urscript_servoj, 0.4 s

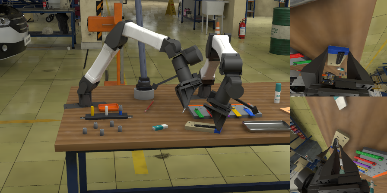R joints 52 35 73 44 103 -42, 424 58 85, 47 23 -85, -88 4 -47, 11. L joints 12 50 54 80 69 -113, 516 176 21, -16 -34 -93, 83 -56 6, 59. Camera 1838 -480 574, -93 24 -29, 25 97 1
servoj([0.9101, 0.6061, 1.2716, 0.7609, 1.7993, -0.7357]) # right
rq_move(219) # right
servoj([0.2133, 0.8812, 0.9471, 1.4014, 1.1960, -1.9779]) # left
rq_move(53) # left

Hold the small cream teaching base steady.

servoj([0.8671, 0.5856, 1.3059, 0.6486, 1.7361, -0.5238]) # right
rq_move(253) # right
rq_move(87) # left
